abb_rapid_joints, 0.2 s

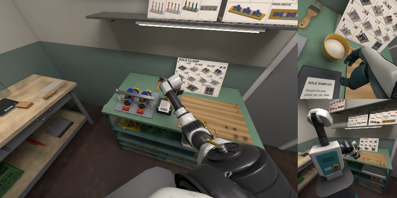R joints 26 29 75 -1 -84 56, 502 -527 114, -3 7 -100, 42 -91 -8, 39, tips 15 20 125, 23 74 126, 6 74 126, -10 41 66, -21 39 59. Torso joints 455. Base. Head -30 45. Camera 62 -46 709, 61 -35 -71, -50 -87 0
MoveAbsJ [26.5,29.0,74.5,-1.0,-84.4,56.0], vmax, fine, tool0;
g_MoveTo 39.5;
Set_thumb [14.9,19.7,124.6];
Set_index [23.5,73.9,125.7];
Set_middle [5.9,74.4,125.7];
Set_ring [-9.8,40.5,66.4];
Set_little [-21.4,39.3,59.2];
Set_torso [454.6];
Set_base [0.0,0.0,0.0];
Set_head [-30.0,44.9];

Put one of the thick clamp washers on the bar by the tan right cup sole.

MoveAbsJ [22.1,36.4,77.2,3.8,-88.7,61.5], vmax, fine, tool0;
g_MoveTo 39.8;
Set_thumb [14.8,19.8,124.7];
Set_middle [5.8,75.2,125.7];
Set_ring [-9.8,40.6,66.5];
Set_little [-21.2,39.3,58.5];
Set_base [0.0,-0.1,0.0];
Set_head [-29.9,44.9];
